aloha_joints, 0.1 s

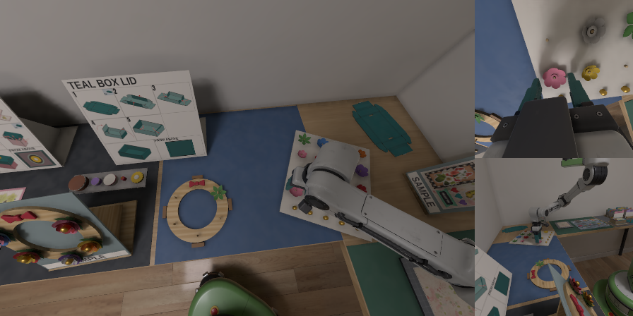R joints 47 64 -114 125 55 -87 73, 706 102 38, 0 0 -100, 20 -98 0, 54. Torso joints 479. Base. Head 29 66. Camera 495 223 575, 36 20 -91, 48 -88 0
[0.813, 1.123, -1.995, 2.174, 0.967, -1.512, 1.275, 0.58, 0.479, 0.000, 0.000, 0.000, 0.498, 1.148]

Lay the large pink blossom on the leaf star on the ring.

[0.816, 1.109, -2.014, 2.151, 0.946, -1.495, 1.264, 0.58, 0.479, 0.000, 0.000, 0.000, 0.497, 1.148]
